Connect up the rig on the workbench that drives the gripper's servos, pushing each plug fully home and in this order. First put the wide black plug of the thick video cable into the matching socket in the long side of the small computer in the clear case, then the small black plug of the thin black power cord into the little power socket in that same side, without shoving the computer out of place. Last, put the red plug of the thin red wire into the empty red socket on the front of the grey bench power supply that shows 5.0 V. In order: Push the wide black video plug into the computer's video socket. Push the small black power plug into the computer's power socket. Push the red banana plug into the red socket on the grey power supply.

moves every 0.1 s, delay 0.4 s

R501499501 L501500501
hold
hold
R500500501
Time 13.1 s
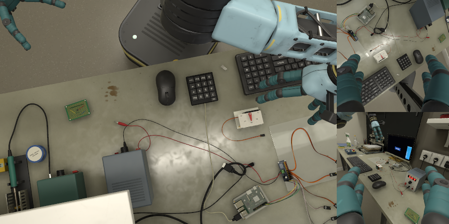C584 R428677322584507446447485417112t519434631i519566631m481566631r481434631e397695424 L566672273464590475409473532112t519566631i519434631m481434631r481566631e512609300

L500499501
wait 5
L501500501
L503500501500499499500
L507501500501498497500
R501499501 L511501500502497495500e497510494
L516501499504496492500e496517490
L520501498505494489500e494523488
L525501498506493486500e493528486
L529499497507491483500e493533484
L533497497508491480500e493539483
L535495496508490476500e493546483
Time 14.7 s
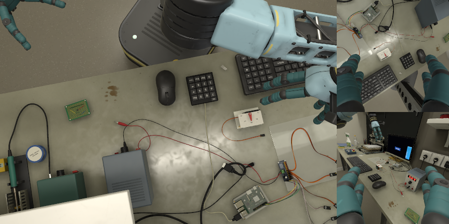C584 R428677322584507445447485417112t519434631i519566631m481566631r481434631e397695424 L569672272470593477407477528112t519566631i519434631m481434631r481566631e512611299

L537493494509490473500e493552484
L536489492509490470500e493558486
L535485488509491467500e496564488
Re500500499 L532482485509492464500e500570491
L527481481510494462500e503575495
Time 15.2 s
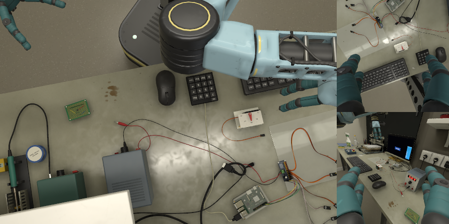C584 R428677322584507445447485417112t519434631i519566631m481566631r481434631e397695424 L582671271496599485401498515112t519566631i519434631m481434631r481566631e510624293

L520480475510496459500e506580501
L512482469510499457500e511583507
L503486464510503455500e516585514
L492494458511507455500e522586522
L482506454512511455500e528586530
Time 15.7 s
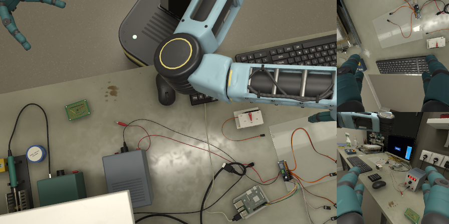C584 R428677322584507445447485417112t519434631i519566631m481566631r481434631e397695424 L595665266540592500409540507112t519566631i519434631m481434631r481566631e509647288

L472521452514514455500e534583538
L464539452515518456500e540579546
L458559456517522458500e545573554
L455578462522528461500e553565560
L455593467532536467500e567554561
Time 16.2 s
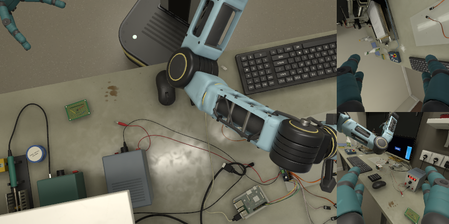C584 R428677322584507445447485417112t519434631i519566631m481566631r481434631e397695424 L595660251584553507447582520112t519566631i519434631m481434631r481566631e515679293

L454603470549545473500e584538554
L453611477567549478500e595520543
L454613489578549483500e592503528
L458596497576543494500e573491511
L459557495562536512500e544486491
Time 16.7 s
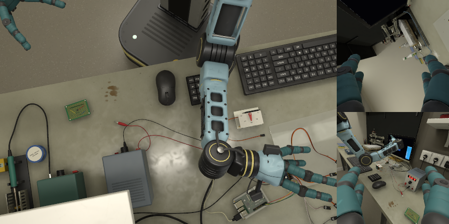C584 R428677322584507446447485417112t519434631i519566631m481566631r481434631e397695424 L579683234598504482506585553112t519566631i519434631m481434631r481566631e532706312

L453507485544530531500e515484474
L444462477529528545500e496483463
L438436478519530550500e490481460
L442436486514531547500e496480464
L455459498515529540500e510479474
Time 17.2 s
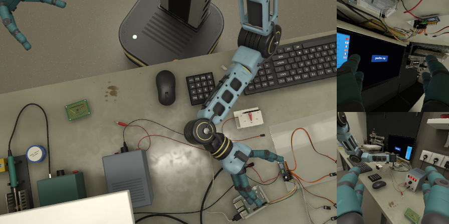C584 R428677322584507446447485417112t519434631i519566631m481566631r481434631e397695424 L562718227576532443554517582112t519566631i519434631m481434631r481566631e563710323

L472491509519523532500e526479485
L489519520525516526500e538478494
L501535528530509522500e544476499
L509537533532503520500e544474501
L512532536532499518500e541472501
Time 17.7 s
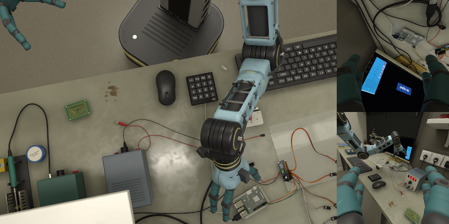C584 R428677322584507446447485417112t519434631i519566631m481566631r481434631e397695424 L541704221521577440568533566112t519566631i519434631m481434631r481566631e563703310

L512523536531496516500e537471500
L512515535529495514500e532471499
L510508533527494513500e528471499
L509502530525494512500e523473498
L507497526522494511500e519475498
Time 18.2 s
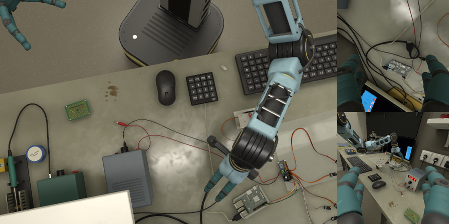C584 R428677322584507445447485417112t519434631i519566631m481566631r481434631e397695424 L541717233493596472565526571112t519566631i519434631m481434631r481566631e578694310

L506493522519494509500e516477498
L504491518516494508500e512480497
L503491515513495506500e510483498
L502492512511496505500e507487498
L501494509508497504500e505490498
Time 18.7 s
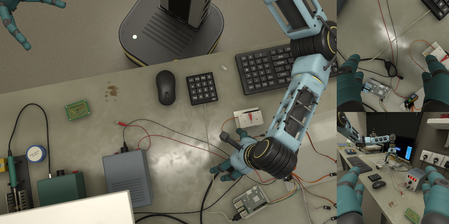C584 R428677322584507446447485417112t519434631i519566631m481566631r481434631e397695424 L544720245478597504557509582112t519566631i519434631m481434631r481566631e589684310

hold
L500497504
hold
hold
hold
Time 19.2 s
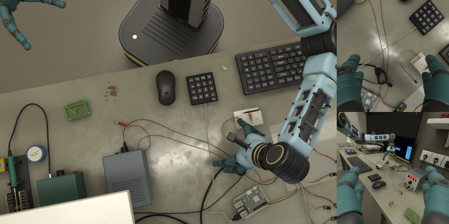C584 R428677322584507446447485417112t519434631i519566631m481566631r481434631e397695424 L545718250470594518551500586112t519566631i519434631m481434631r481566631e593678309

hold
hold
hold
L500499502
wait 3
L500500500t500498500i500502500m500502500r500498500
L500502499t500488500i500512500m500512500r500488500
L500505496t500488500i500512500m500512500r500488500
L500508494t500489500i500511500m500511500r500489500
L501511491t500489500i500511500m500511500r500489500
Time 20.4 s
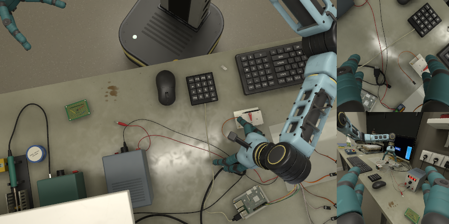C584 R428677322584507446447485417112t519434631i519566631m481566631r481434631e397695424 L545717251469593519551500586112t519566631i519434631m481434631r481566631e593677310

L500514488t500489497i500511499m500511499r500489499
L501516486t500489493i500511495m500511495r500489495
L500518484t500486485i500511488m500511488r500489488
L500519484t500485483i500517482m500517482r500483482
L500520483t500487486i500514484m500514484r500486484
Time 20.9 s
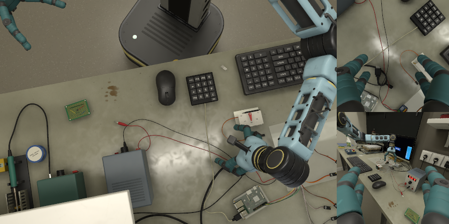C584 R428677322584507445447485417112t519434631i519566631m481566631r481434631e397695424 L545720249469593519551499586084t519549631i519449631m481449631r481551631e592677308

L500520484t500491491i500511488m500511488r500489488
L500519483t500497497i500507493m500507493r500493493
L500519484t500498498i500503497m500503497r500497497
L500518485t500500499i500501500m500501500r500499500
L500516487500499499500t500497498i500504499m500504499r500496499
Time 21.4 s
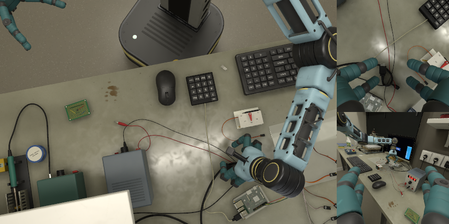C584 R428677322584507445447485417112t519434631i519566631m481566631r481434631e397695424 L545728242469593519551499586042t519528612i519470615m481470615r481530615e588679304

L500513489t500499500i500501499m500501499r500499499
L500509492t500497499i500504498m500504498r500496498
L500506495t500501500i500500499m500500499r500500499
hold
L500501499
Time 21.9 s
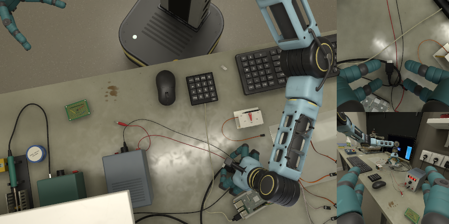C584 R428677322584507445447485417112t519434631i519566631m481566631r481434631e397695424 L545735236469593519551499586033t519524609i519475610m481475610r481525610e581681300

Li500499500m500499500r500501500
hold
hold
L499503502500501500500
L497508504501501499500
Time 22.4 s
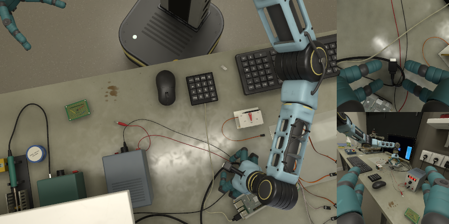C584 R428677322584507445447485417112t519434631i519566631m481566631r481434631e397695424 L545737234470593519550499586032t519524609i519476609m481476609r481524609e578682298

L494516506502502499500
L492522507503502499500
L492524507503502499500
L493522506
L494519505501501499500
L496515505
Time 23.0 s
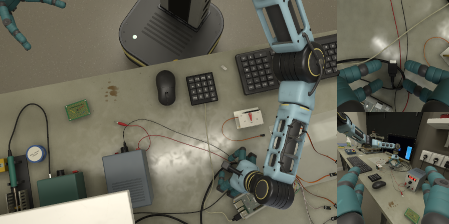C584 R428677322584507446447485417112t519434631i519566631m481566631r481434631e397695424 L544740234471593521551497586033t519524609i519476609m481476609r481524609e577682298

L496512504
L498509503
hold
hold
hold
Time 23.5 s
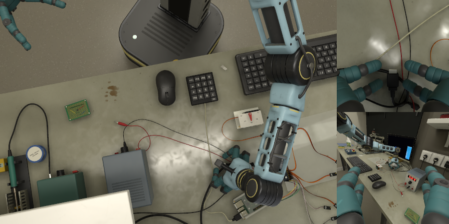C584 R428677322584507445447485417112t519434631i519566631m481566631r481434631e397695424 L542748236472593524553495585033t519524609i519476609m481476609r481524609e573685297

hold
hold
Lt500495500i500505500m500505500r500495500
hold
Li500505500m500505500
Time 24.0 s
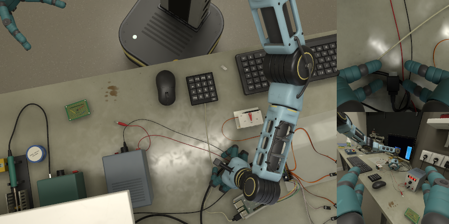C584 R428677322584507446447485417112t519434631i519566631m481566631r481434631e397695424 L541750236472593523553495585033t519524609i519476609m481476609r481524609e573686298

Lt500495500i500505500m500505500r500495500
Lt500495500i500505500m500505500r500495500
Li500505500m500501500r500495500
Lt500495500i500505500m500499500r500495500
Lt500495500i500505500r500500499
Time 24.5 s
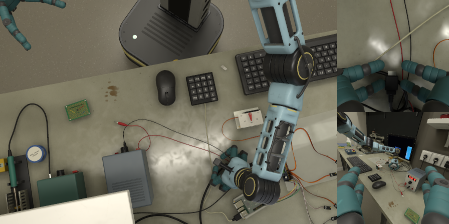C584 R428677322584507446447485417112t519434631i519566631m481566631r481434631e397695424 L541750237472593523553495585023t519520609i519480609m481480609r481520609e573686298

Li500505500r500500499
Lt500495500i500505500
Lt500495500i500505500
Li500505500
Lt500495500i500505500
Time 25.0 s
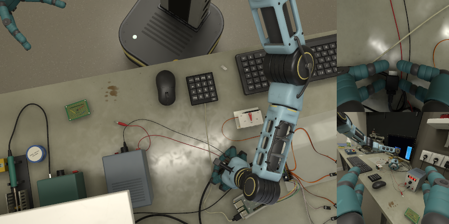C584 R428677322584507446447485417112t519434631i519566631m481566631r481434631e397695424 L541750237472593523553495585009t519512609i519487609m481481610r481517609e573686298

Lt500495500i500505500
Lt500495500i500505500
Lt500495499i500506499
Lt500498498i500504497m500503499r500498499
Lt500494494i500511491m500510494r500490495
Lt500489490i500517484m500517488r500484489
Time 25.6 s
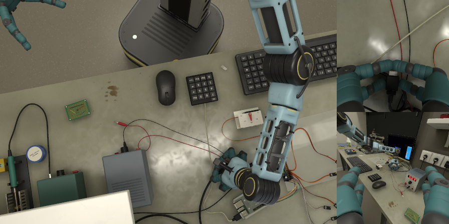C584 R428677322584507446447485417112t519434631i519566631m481566631r481434631e397695424 L541750237472593523553495585000t519505610i519493611m481481610r481518609e573686298

Lt500486487i500520479m500520484r500480484
Lt500487488r500482485
hold
Lt500488489
hold
hold
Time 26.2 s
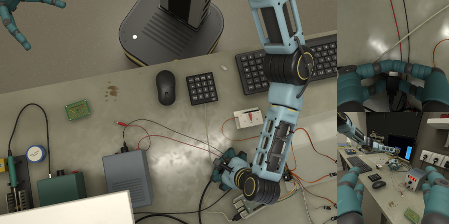C584 R428677322584507446447485417112t519434631i519566631m481566631r481434631e397695424 L541750237472593523553495585000t519504609i519495610m481484608r481515608e573686298

L500497501
L500495501500499500500
L500492500500497500500
L500489499500493500500
L501488497500486500500
L501488496500480501500
L502490494500473501500
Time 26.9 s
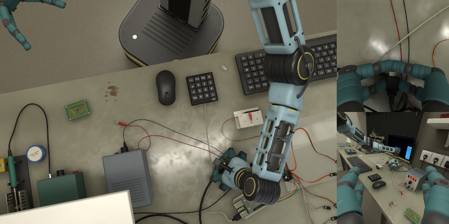C584 R428677322584507446447485417112t519434631i519566631m481566631r481434631e397695424 L541750236472593523552495585000t519504608i519495610m481484608r481515608e573686298

L502492492500469502500
L503494491499466502500
L503496491499464502500
L504497491499463501500
L505497490499463501500
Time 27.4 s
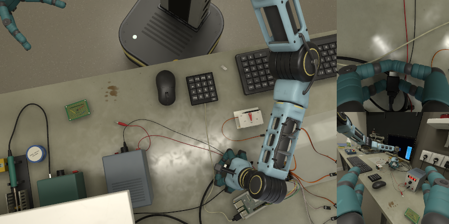C584 R428677322584507446447485417112t519434631i519566631m481566631r481434631e397695424 L541746235467593517532495595000t519504608i519495610m481484608r481515608e576686299

L506498490498463501500
L506498491498464502500
L506499491498464502500e512503516
L507499491498463501500e510504515
L508500491498463501500
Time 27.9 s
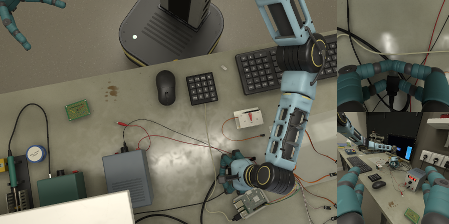C584 R428677322584507446447485417112t519434631i519566631m481566631r481434631e397695424 L543745230461592499485495599000t519504608i519495610m481484608r481515608e581687305

L508500492498463501500
L508501493498463501500
L509501493498463500500
L509501493497463500500t500489489i500519480
L509501493497463500500t500492492i500515485m500514490r500485490
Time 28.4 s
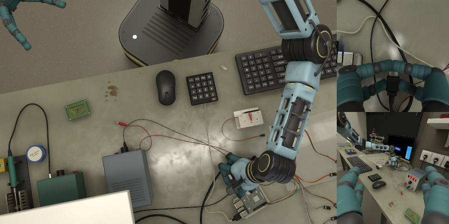C584 R428677322584507446447485417112t519434631i519566631m481566631r481434631e397695424 L546745226466591479441497581000t519504608i519495610m481484608r481515608e585689311

L510501494497464499500t500495494i500511489m500510493r500490493
L510501495497463499500t500498498i500506494m500506497r500494497
L510501495498463499500t500501500i500500498m500501500r500499500
L510502496498463499500
L510502496498463499500t500501499i500500498r500498499
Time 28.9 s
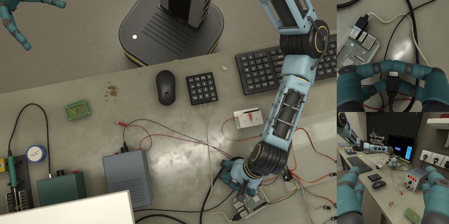C584 R428677322584507446447485417112t519434631i519566631m481566631r481434631e397695424 L549745223480590463410498543000t519504608i519495610m481484608r481515608e585692315

L510502497498463499500m500503498
L510502498498463498500e481509495
L510502498498464498500
L509502499498466498500
L508501499498470498500t500499500i500502499
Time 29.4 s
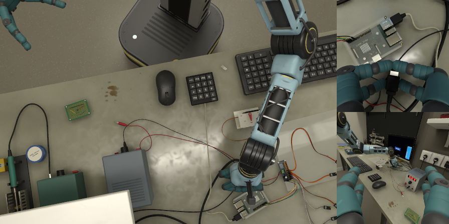C584 R428677322584507445447485417112t519434631i519566631m481566631r481434631e397695424 L554746220500590456400499497000t519506608i519493609m481482610r481516609e581697317

L506501500499476498500
L505500500499483499500
L503500501499490499500
Lt500499500
hold
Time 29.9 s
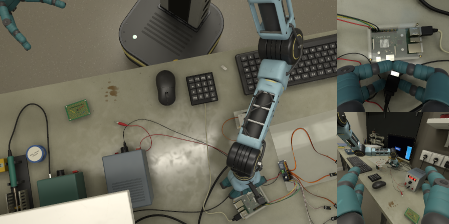C584 R428677322584507445447485417112t519434631i519566631m481566631r481434631e397695424 L558747219521589459411500454000t519507608i519493608m481482610r481516608e574700314

L500499500500499500500
hold
hold
hold
hold
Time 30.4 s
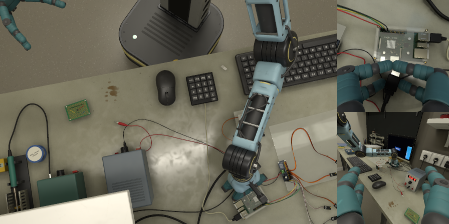C584 R428677322584507445447485417112t519434631i519566631m481566631r481434631e397695424 L559748219527588461417500444000t519506608i519493609m481481610r481516608e570701313

hold
hold
hold
hold
hold
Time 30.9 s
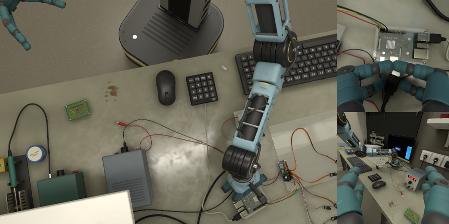C584 R428677322584507446447485417112t519434631i519566631m481566631r481434631e397695424 L559747219527588461417500443000t519506608i519493609m481481610r481516608e570701313

hold
hold
hold
hold
hold
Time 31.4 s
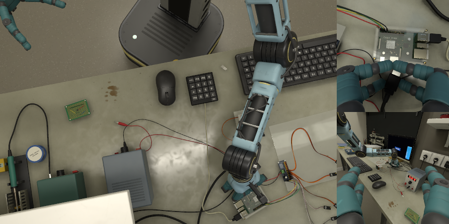C584 R428677322584507446447485417112t519434631i519566631m481566631r481434631e397695424 L559747219527588461417500443000t519506608i519493609m481481610r481516609e570701313

hold
Lt500499500
hold
hold
hold
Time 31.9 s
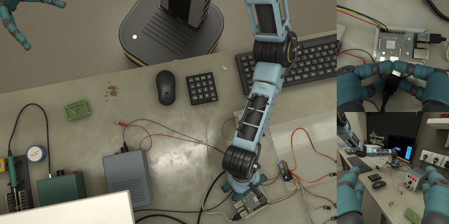C584 R428677322584507446447485417112t519434631i519566631m481566631r481434631e397695424 L559747219527588461418500443000t519506608i519493609m481481610r481516609e570701313

hold
hold
hold
hold
hold
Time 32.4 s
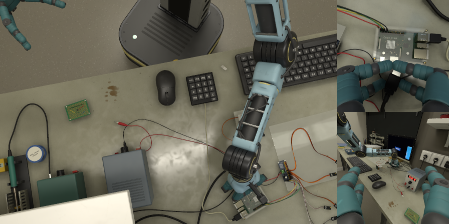C584 R428677322584507446447485417112t519434631i519566631m481566631r481434631e397695424 L559747219527588461418500443000t519506608i519493609m481481610r481516609e570701313

hold
hold
hold
hold
hold
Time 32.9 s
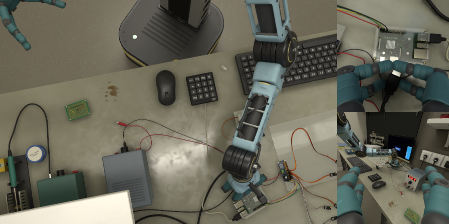C584 R428677322584507446447485417112t519434631i519566631m481566631r481434631e397695424 L559747219527588461418500443000t519506608i519493609m481481610r481516609e570701313

hold
hold
hold
hold
hold
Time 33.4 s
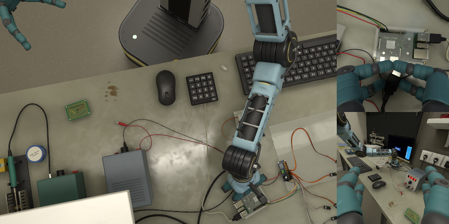C584 R428677322584507446447485417112t519434631i519566631m481566631r481434631e397695424 L559747219527588461418500443000t519506608i519493609m481481610r481517609e570701313

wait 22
Li500503499
hold
hold
hold
Li500502498
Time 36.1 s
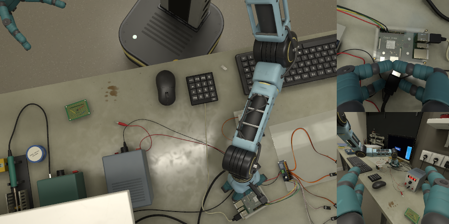C584 R428677322584507446447485417112t519434631i519566631m481566631r481434631e397695424 L559747219527588461417500444000t519506608i519493609m481481610r481517609e570701313

Lt500499499
hold
hold
hold
hold
hold
hold
hold
hold
hold
hold
Li500501499
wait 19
Li500502499
hold
hold
hold
hold
hold
hold
hold
hold
hold
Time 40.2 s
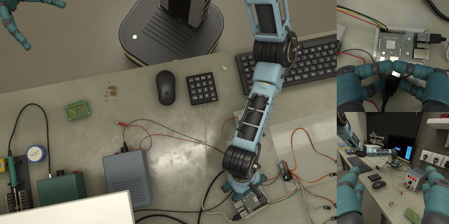C584 R428677322584507446447485417112t519434631i519566631m481566631r481434631e397695424 L559747219527588461417500444000t519506608i519493609m481481610r481517609e570701313

hold
hold
hold
hold
hold
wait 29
